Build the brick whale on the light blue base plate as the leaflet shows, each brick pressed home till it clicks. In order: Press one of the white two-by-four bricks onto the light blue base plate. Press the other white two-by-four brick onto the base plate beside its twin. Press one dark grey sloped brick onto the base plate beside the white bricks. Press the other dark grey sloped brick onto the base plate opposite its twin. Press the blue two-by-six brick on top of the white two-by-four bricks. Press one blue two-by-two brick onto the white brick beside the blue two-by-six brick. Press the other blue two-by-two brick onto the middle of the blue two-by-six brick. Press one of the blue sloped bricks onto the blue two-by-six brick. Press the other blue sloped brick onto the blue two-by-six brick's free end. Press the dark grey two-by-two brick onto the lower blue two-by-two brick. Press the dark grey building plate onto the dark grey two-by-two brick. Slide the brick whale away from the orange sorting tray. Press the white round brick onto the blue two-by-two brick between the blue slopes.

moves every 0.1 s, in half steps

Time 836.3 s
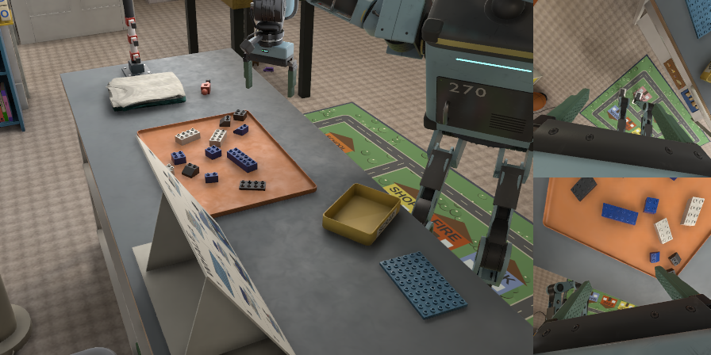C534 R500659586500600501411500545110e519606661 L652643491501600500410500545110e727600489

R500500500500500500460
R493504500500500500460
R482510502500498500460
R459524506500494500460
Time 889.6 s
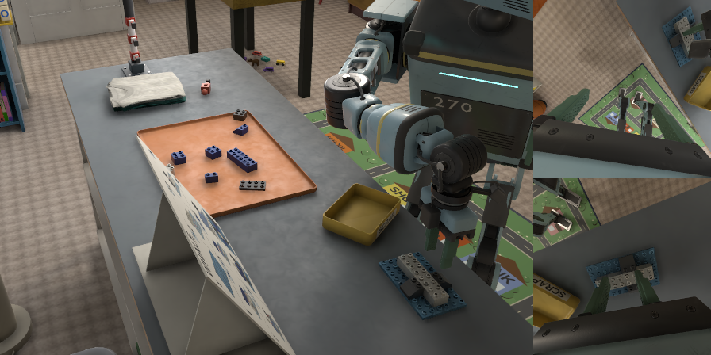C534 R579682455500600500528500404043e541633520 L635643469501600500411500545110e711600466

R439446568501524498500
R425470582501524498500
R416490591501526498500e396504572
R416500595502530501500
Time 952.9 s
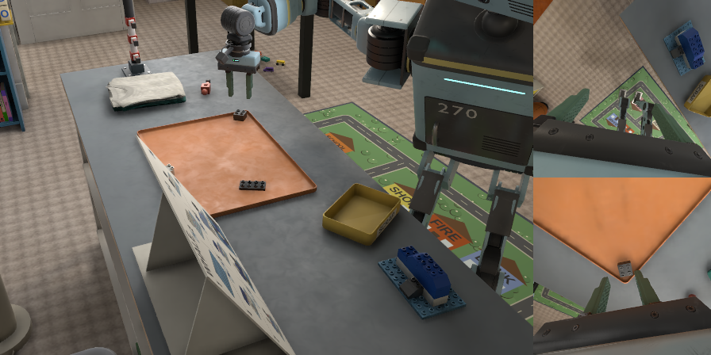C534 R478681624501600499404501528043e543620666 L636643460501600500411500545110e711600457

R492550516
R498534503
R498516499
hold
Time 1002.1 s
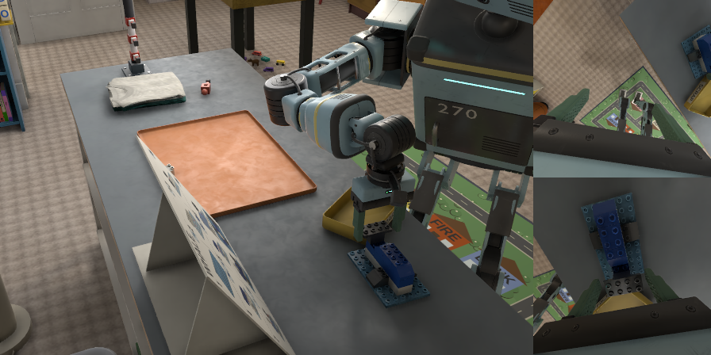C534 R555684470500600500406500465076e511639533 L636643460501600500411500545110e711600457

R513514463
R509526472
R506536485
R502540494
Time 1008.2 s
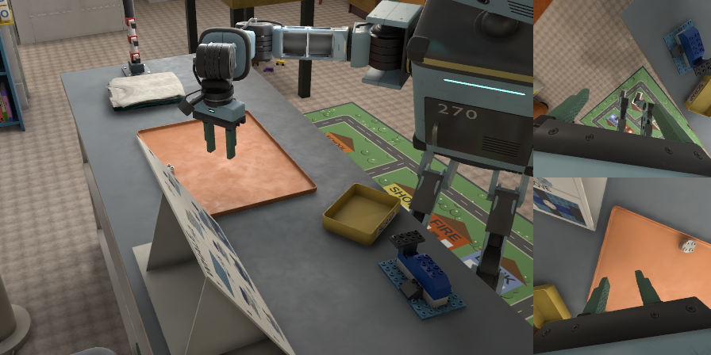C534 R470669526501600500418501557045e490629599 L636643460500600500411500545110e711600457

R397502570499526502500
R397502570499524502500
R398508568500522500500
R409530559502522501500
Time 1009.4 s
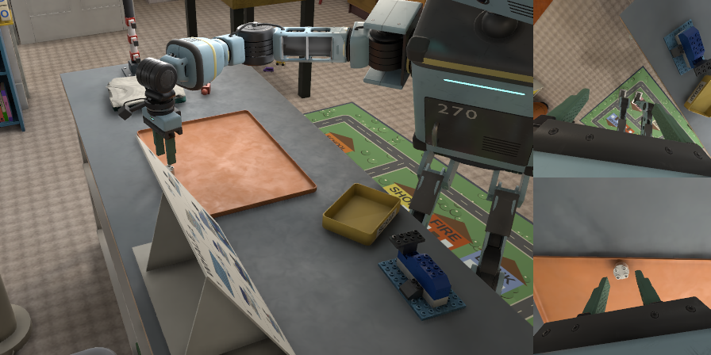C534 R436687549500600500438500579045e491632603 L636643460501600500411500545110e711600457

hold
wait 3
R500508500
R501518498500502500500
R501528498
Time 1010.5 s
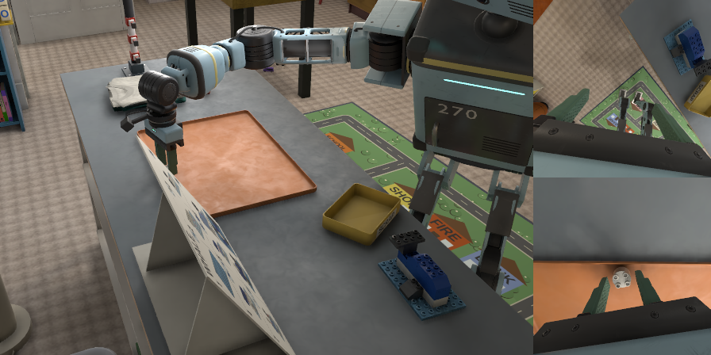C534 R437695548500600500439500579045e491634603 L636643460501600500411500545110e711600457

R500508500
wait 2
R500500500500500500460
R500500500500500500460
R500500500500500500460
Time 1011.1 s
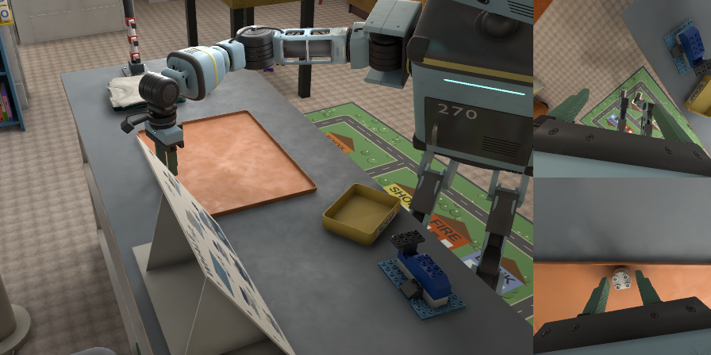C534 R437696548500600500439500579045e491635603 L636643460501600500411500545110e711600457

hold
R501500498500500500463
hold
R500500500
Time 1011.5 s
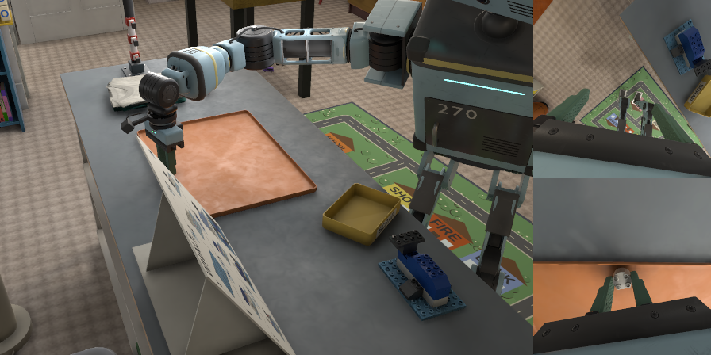C534 R437696548500600500439500579030e491635603 L636643460501600500411500545110e711600457

hold
hold
R500486500
R501468498e501488503
R506442495500496500500e499480502
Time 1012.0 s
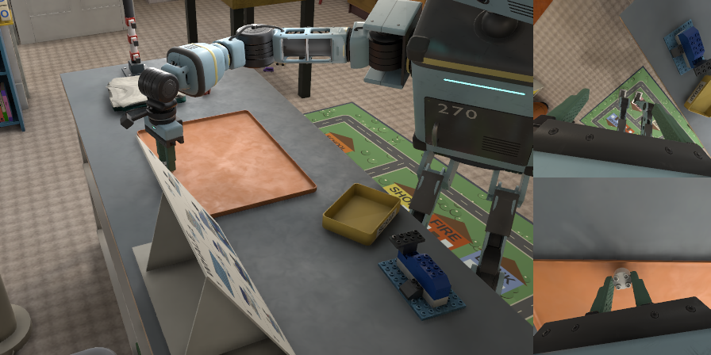C534 R437691548500600500439500579030e491634603 L636643460501600500411500545110e711600457

R517422490500492500500e499478504
R534414479500486500500
R551420464502482501500
R576444445503478499500
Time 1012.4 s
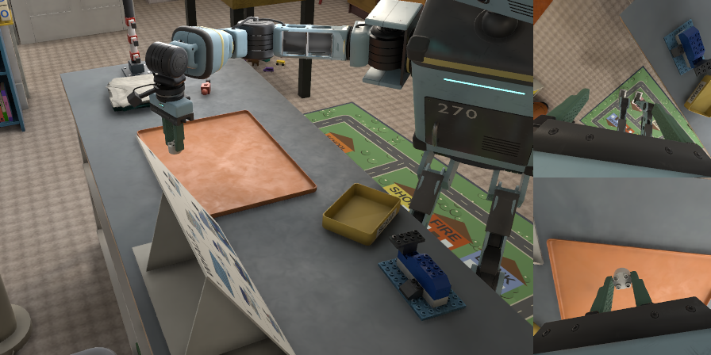C534 R445674542499600500431499572030e491630604 L636643460501600500411500545110e711600457

R595472432501476498500
R602490425500476500500
R605498424498476499500
R605502424499474497500e494498459
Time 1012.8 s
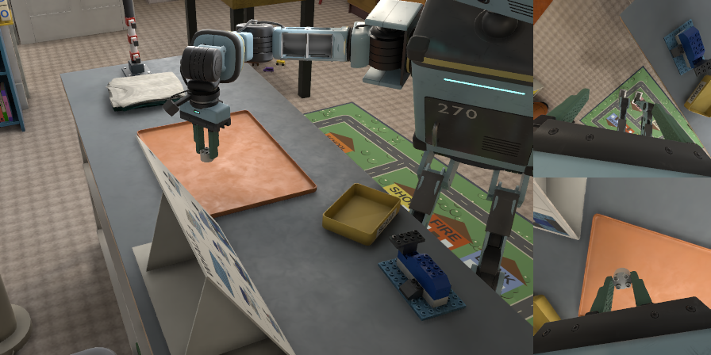C534 R467672526499600500419500558030e490630600 L636643460501600500411500545110e711600457

R605502424501472498500
R604498426500470500500
R604500426500470500500
R604502426501470498500
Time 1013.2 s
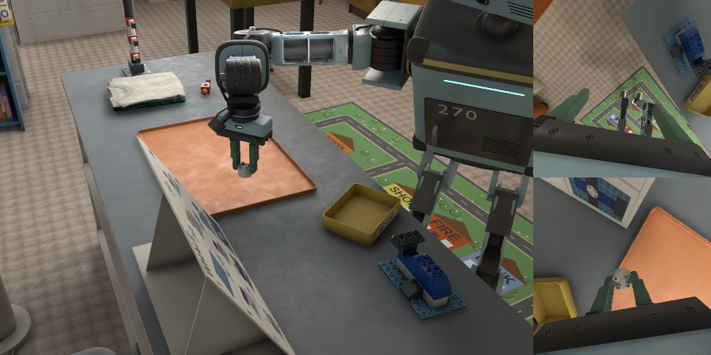C534 R490672510499600500408499539030e490631588 L636643460501600500411500545110e711600457

R605502424499470497500
R603500423498470499500
R603500423500470500500e518500410
R605500424500470500500e525496403
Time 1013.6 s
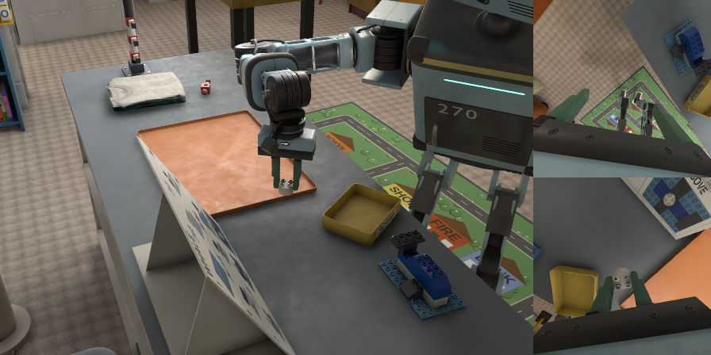C534 R512672493500600500401500517030e492632569 L636643460501600500411501545110e711600457

R605500424500470500500e531500405
R604502426500470500500e538504405
R603498423498472499500e547500403
R605498424498472499500e555494402
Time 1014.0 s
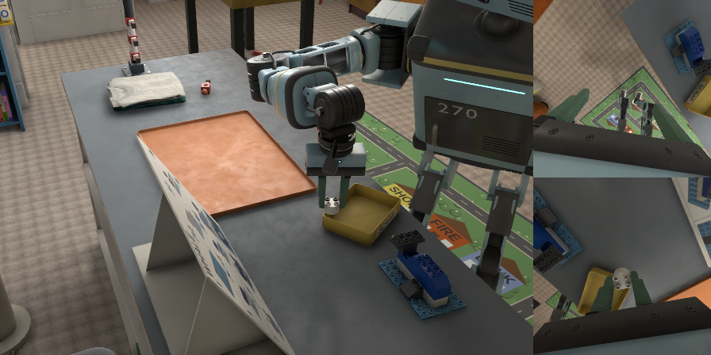C534 R535672477500600500400500496030e500632548 L636643460501600500411501545110e711600457

R605500424500474500500
R605500424500476500500
R605500424498476499500
R604500426498480499500
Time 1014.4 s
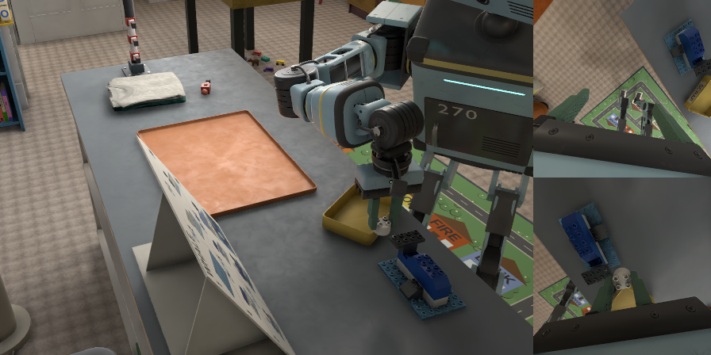C534 R557672461500600501403500478030e516631528 L636643460501600500411500545110e711600457

R600504428498484499500e591488427
R587514436497486501500
R569524448497486501500
R541528468
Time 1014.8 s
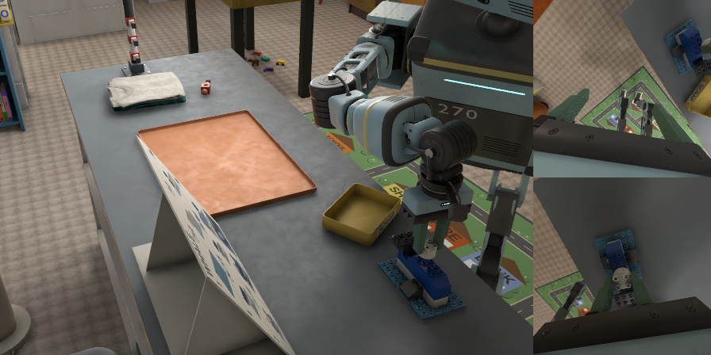C534 R575675448500600500405500467030e534630515 L636643460501600500411500545110e711600457

R519526486500496500500
R504516498
R500506500
hold
hold
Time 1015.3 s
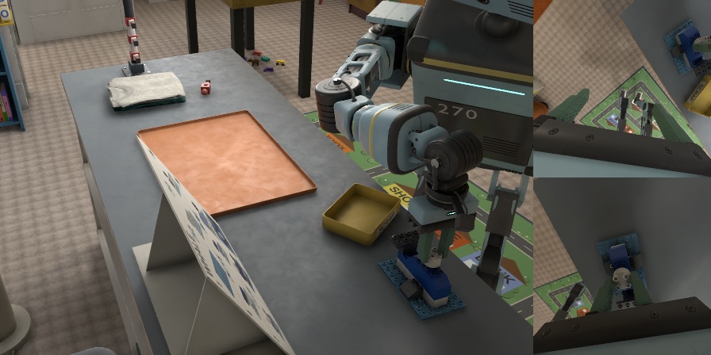C534 R576678448500600500406500467030e537632513 L636643460501600500411500545110e711600457

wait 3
R497502501
R496504499500498500500
R497506501
R498506499
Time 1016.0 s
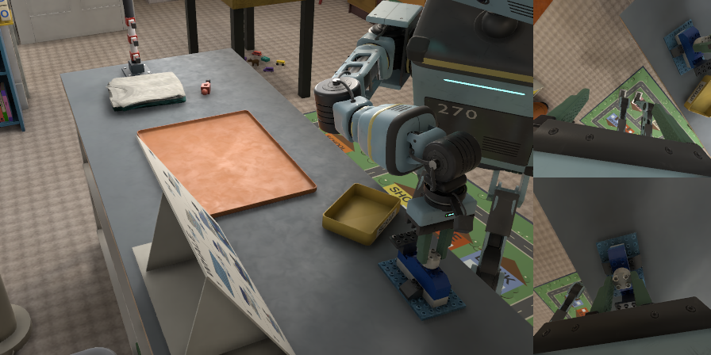C534 R575679448500600500406500466030e536632514 L636643460501600500411500545110e711600457

R500506500
R500508500
R500514500
R500520500
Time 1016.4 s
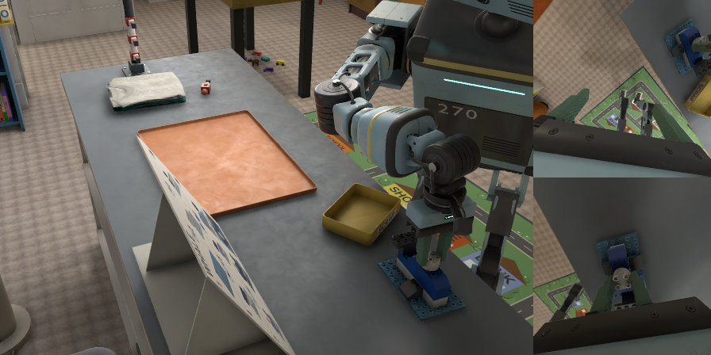C534 R575680447500600500406500466030e536633514 L636643460501600500411500545110e711600457

R500528500
R500530500
R499530502
R499528502
R500516500
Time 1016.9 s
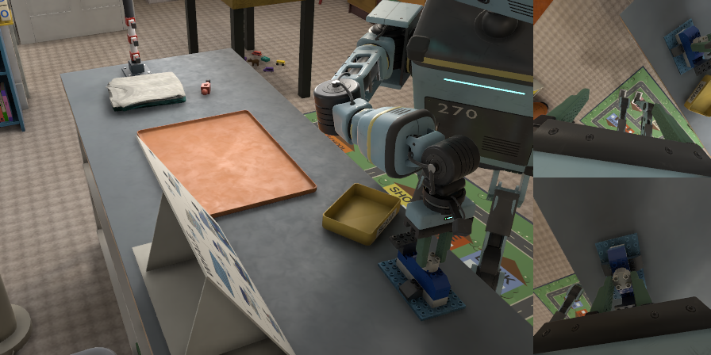C534 R575681447500600499406500466030e536634514 L636643460501600500411500545110e711600457

R500506500
R500504500
hold
hold
R499502502500500500513
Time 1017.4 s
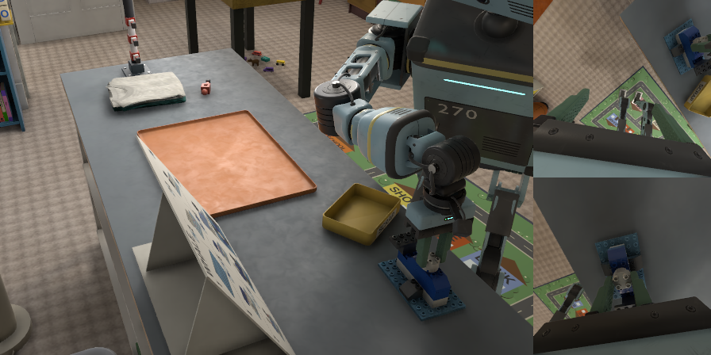C534 R575681447500600500406500466030e536634514 L636643460501600500411500545110e711600457

hold
hold
hold
R500494500
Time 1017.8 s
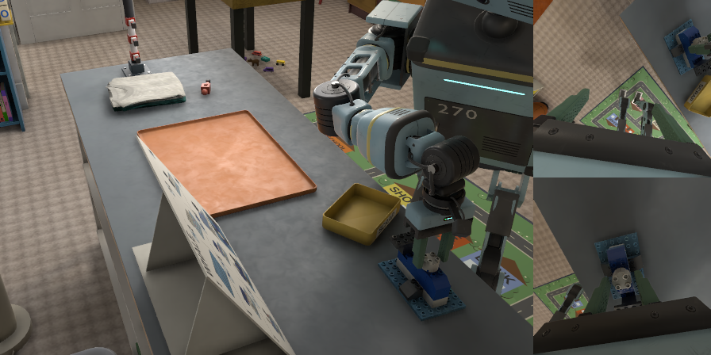C534 R575681448500600500406500466043e536634514 L636643460501600500411500545110e711600457

R500484500
R500464500500500500537
R502442501e501462498
R502426501
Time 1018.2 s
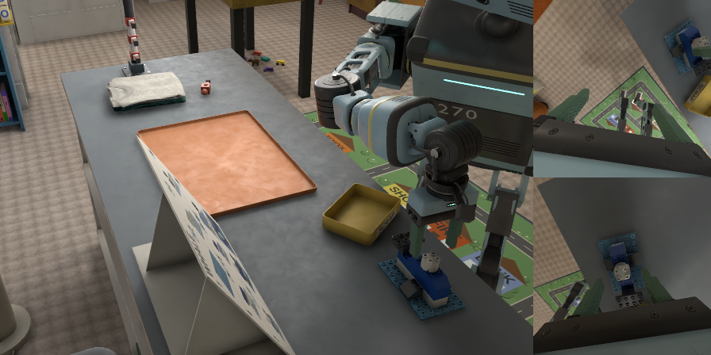C534 R575672448500600500406500466073e536630514 L636643460501600500411500545110e711600457

R500420500
R500432500
R502454501
R500476500
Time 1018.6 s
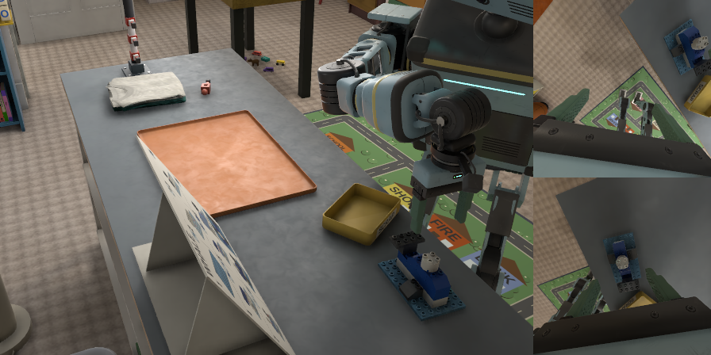C534 R575659448500600500406500466080e538622513 L636643460501600500411500545110e711600457

hold
hold
hold
hold
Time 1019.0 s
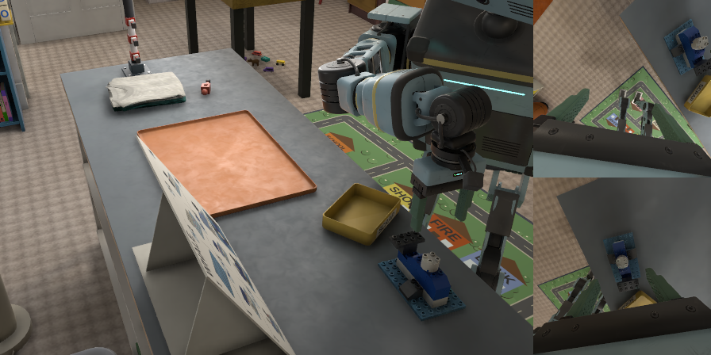C534 R575659448500600500406500466080e538621513 L636643460501600500411500545110e711600457

hold
hold
hold
hold
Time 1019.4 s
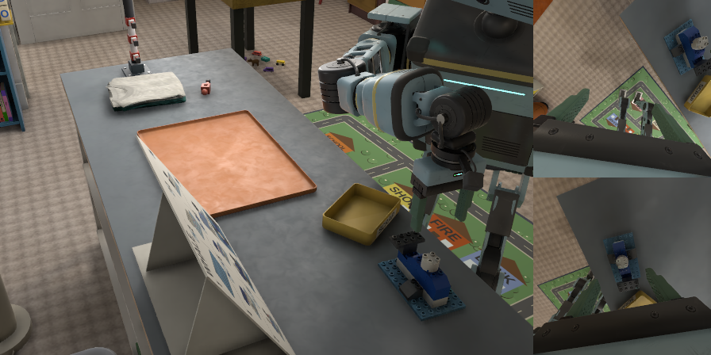C534 R575659448500600500406500466080e538621513 L636643460501600500411500545110e711600457

done
